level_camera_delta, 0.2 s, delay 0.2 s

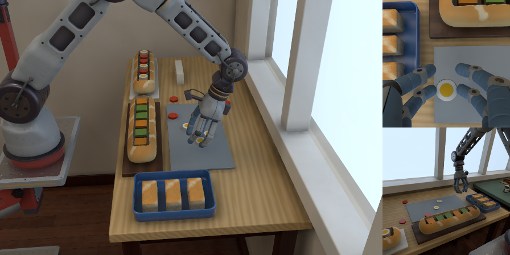R 15 674 1009, -39 92 -4, -9 1 100, 28, tips 18 -22 146, 18 22 145, -18 24 146, -18 -24 146. Base. Camera 779, 0 54 84, 100 0 0

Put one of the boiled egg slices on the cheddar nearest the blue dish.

R424480528500500501499t500499500i500500500m500498500r500503499
